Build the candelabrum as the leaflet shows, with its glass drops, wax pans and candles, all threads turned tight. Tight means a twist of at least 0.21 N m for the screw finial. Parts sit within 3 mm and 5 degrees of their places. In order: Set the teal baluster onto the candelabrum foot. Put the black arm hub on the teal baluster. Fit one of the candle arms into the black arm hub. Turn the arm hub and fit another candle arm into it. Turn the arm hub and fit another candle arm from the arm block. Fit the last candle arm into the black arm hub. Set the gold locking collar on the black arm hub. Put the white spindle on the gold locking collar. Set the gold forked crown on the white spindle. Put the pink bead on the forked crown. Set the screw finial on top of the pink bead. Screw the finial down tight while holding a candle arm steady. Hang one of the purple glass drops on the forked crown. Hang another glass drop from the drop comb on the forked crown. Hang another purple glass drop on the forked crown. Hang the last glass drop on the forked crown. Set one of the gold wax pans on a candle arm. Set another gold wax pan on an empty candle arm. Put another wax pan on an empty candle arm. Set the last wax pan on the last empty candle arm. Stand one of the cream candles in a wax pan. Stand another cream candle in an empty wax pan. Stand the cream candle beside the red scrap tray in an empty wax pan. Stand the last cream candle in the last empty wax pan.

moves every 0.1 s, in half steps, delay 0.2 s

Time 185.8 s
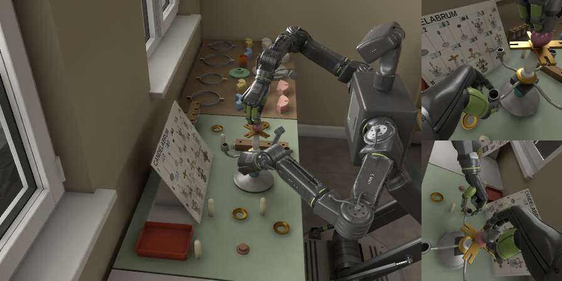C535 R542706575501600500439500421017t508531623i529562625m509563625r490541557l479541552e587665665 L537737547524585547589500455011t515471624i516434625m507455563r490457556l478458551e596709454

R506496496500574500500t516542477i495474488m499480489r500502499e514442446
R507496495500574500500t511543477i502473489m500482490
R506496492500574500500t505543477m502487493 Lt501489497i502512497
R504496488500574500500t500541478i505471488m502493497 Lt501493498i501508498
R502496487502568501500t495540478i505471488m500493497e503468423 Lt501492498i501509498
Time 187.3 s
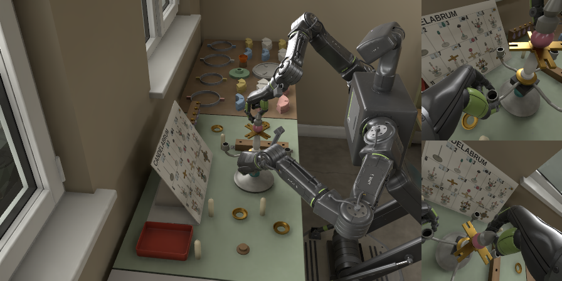C535 R541707576500600500406500534000t508551616i523557624m510555624r490543556l478542551e592643639 L537737547524585547589500455012t515472624i515435625m506456565r490458558l478459553e596709454

Rt512524486m496478488
Ri494480490m498477487
Ri494480490
Rt512524485m497475486
Rt512523484
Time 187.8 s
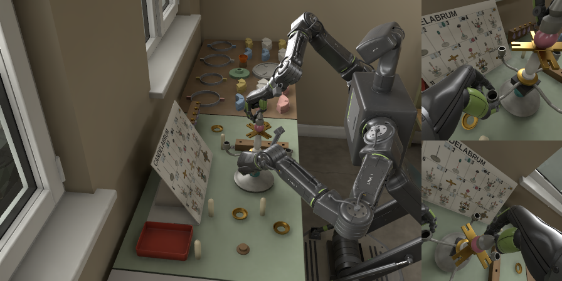C535 R541707577500600500406500534000t508554617i523548623m506557626r490543556l478542551e592643640 L537737547524585547589500455012t515472624i515435625m506456566r490458559l478460553e596709454

Rm498476487
R510498494t510517488i497489494m497479488r500500501
R513498488501500498500t508496500i499503500m498494496r500498504l501498502
R513498488502480496500t505473506i502519503m499510500r500498508l500499504 Lt502495499i501504499m500500502r500500501l501500501
R510498489501444498500t504467506i502517502m499516501r500498508l501498507
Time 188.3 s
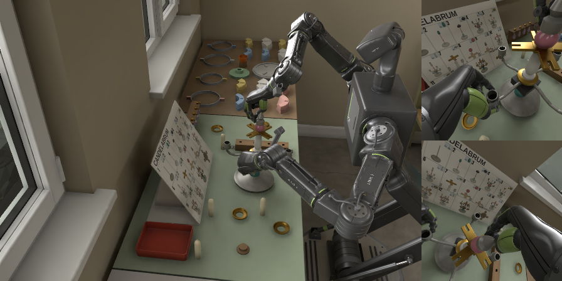C535 R541706577500600500406500535000t508554617i520547623m507558626r490543556l478542551e592643640 L537737547524585547589500455012t514472624i515435625m506456566r490458559l478460553e596709454

R508500493501412498500t506464506i503520501e493532577
R504500496500394500500t511472503i501510500r500499503l500499504e492548588 Li500505499
R500498500500392500500t507490502i502505500m500501500l500500502 Lt500494499i500508498m500500499r500500499
R499498502500398500500t501502501i500501500m500499499 Ll500500499
R499498502499402502500t498508501 Lt500493498i501510497m500500497r499500498l500499498
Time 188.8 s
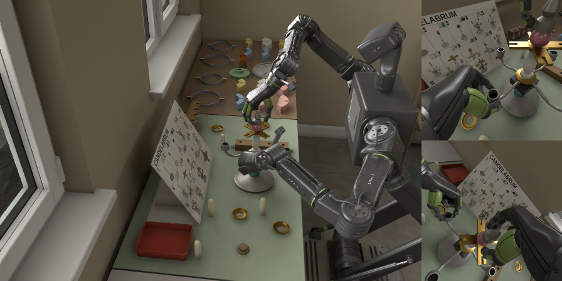C535 R543706575502600500402502479040t515517623i523571625m506573627r490540565l479539559e591649654 L538737547524585547589500455011t516471624i516433626m506456568r490458560l479460554e596709454

R499498502499404502500t498507500i500499500 Lt500492498i501511497r499499497
R501498503499406502500t499504500 Lt500491498i501512497m500500497l500499498
R502500501500402500500t499502500m500499499 Lt501488497i502513497m500499498
R502500501500398500500 Li502514496
R500498500500394500500 Li502513497
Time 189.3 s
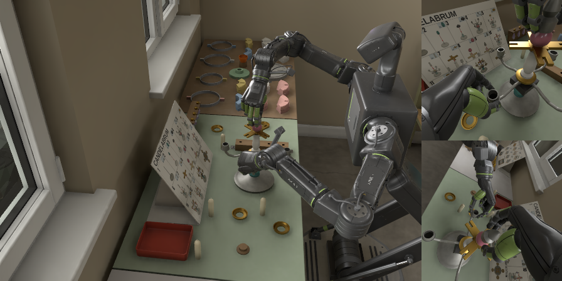C535 R542706575501600501458501409036t515521624i524572625m506572626r490540566l479539560e584670664 L538737548524585547589500455011t515471624i515434625m506456564r490457557l478459552e595709454

R501498498499388502500 Lt500491498i501511497r500499499
R504498497499394502500e473508399 Lt500492498i501509497l500500499
R504498500502410501500t500501500 Lt500494499i501508498
R504498502502438501500 Lt500495499i501506499m500500501r500501501l501500500
Lt500494498i501508498m500501501l501500501
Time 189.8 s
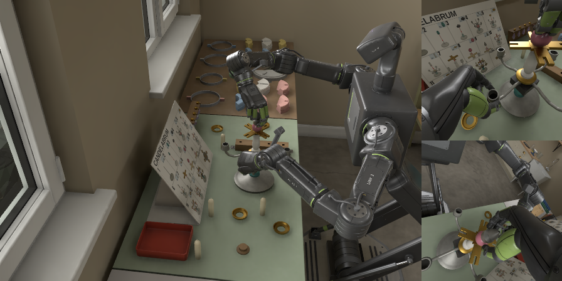C535 R542706574501600500558499419035t515522624i524571625m506571625r490540566l479539560e575680645 L537737547524585547589500455011t515471624i515434625m506455563r490457556l478458551e595709454

R503498504502494501500
Lt500496499i501508498
R502498501m500499500 Lt500493499i501509498m500500501l500500501
R502498501499502502500t500504500i500496500m500495500 Lt501489497i502513496
R502498501499506502500 Lt501487497i502514496m500499499l500500499
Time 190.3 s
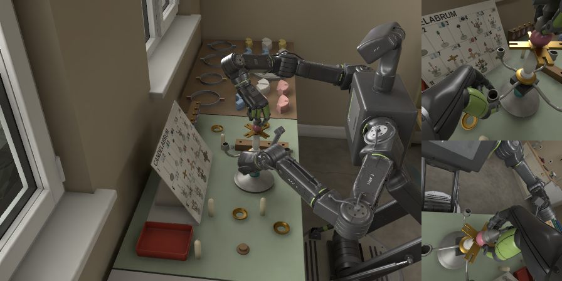C535 R542706575501600500573499432034t515522624i524571625m506571625r490540566l479539560e574680636 L538737547524585547589500455011t515471624i515434625m506456564r490458557l478459552e595709454

Rt500504500i500496500m500495500 Lt500489497i501513496r500499499
Rt500503500i500495500m500495500 Lt500491498i501512497
Rt500503500i499500500m500500499 Li501511497
R501498503500502500500t500501500i499499500m500499500 Lt500492498r500500499
R501498503500520500500t502519494i498491497m500491496r500501498l500500498 Lt500493498i501509498
R503498504500544500500t504534486i498481494m499482492r500500497e509500554 Lt500494498i501508498
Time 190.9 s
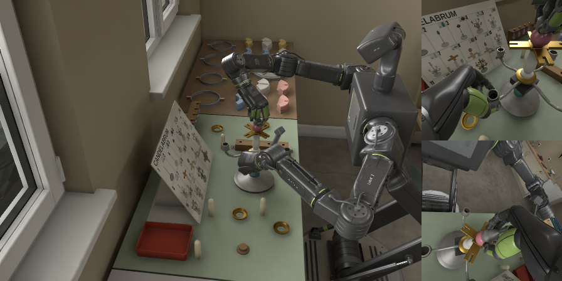C535 R542706574500600500572500430025t515526624i524567626m506565626r490540566l479539560e574680636 L538737547524585547589500455011t515471624i515434625m506455563r490457556l478459551e595709454

R503498504500562500500t506542478i497476491m499478489r500500497l501500497
R504498502500572500500t506541479r500500497 Lt500495499i501508498m500501501r500500501l501500501
R504498502499574502500t507541479i496476491m498478489r500500497l501501497 Lt500492498i501510497
R504498502499574502500t509541479r500500497e524480564 Lt500490498i501512497m500501500
R502498501500576500500t510538482i496479492m500480491r500500497l500500498 Lt500489497m500499499r500500499
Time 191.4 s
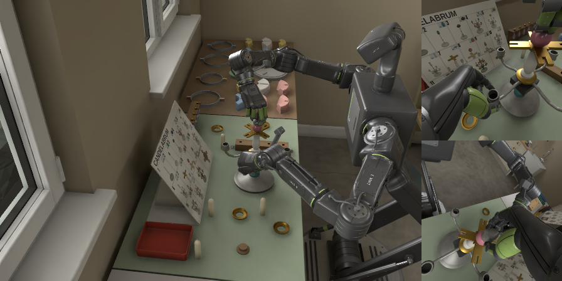C535 R542706574501600500536500407020t512530623i525566625m508564625r490540563l479539557e576680650 L537737547524585547589500455012t515471624i516434625m506455563r490457556l478459551e595709454

R503496499500576500500t510530487i496481493m505493497r500501497l500500498 Lt501488497i502513497l500500499
R504496500500574500500t510529488m504494498l500500498 Lt501489497i502512496
R512498499500574500500t509533485i496479492m500490496r500501498l500501498e528448521 Lt501491498i501510497
R510496498500574500500t511537482i496477491m500488494r500501498e528438507 Lt500493499i500509498
R508496497500574500500t513540479i496475490m500485493l500501499e524438492 Lt501492498i501509498
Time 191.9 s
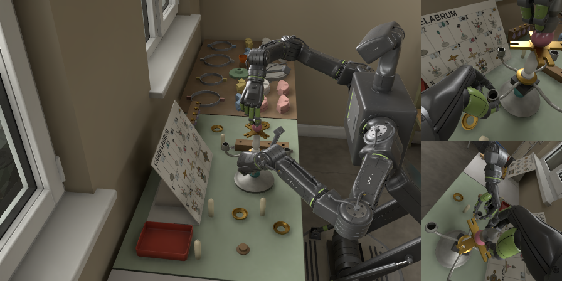C535 R541706575500600501468501405016t511531623i525566625m505559623r490541558l479540553e583672663 L537737547524585547589500455011t515471624i516434626m506455563r490457556l478459551e596709454

R508498497501574498500r499501499l500501499 Li502511497
R509496496501576498500t515540479r499501499 Lt501493498i501509498
R507496495500576500500t517538479i493475490m500485492e513442453 Lt500496499i500507498m500501501r500500501l500500501
R507496495500576500500e512444441 Li500506499m500501502l501500502
R505496494501576498500t519539479r500501500e507452432 Lt500496499i501505499r500501502
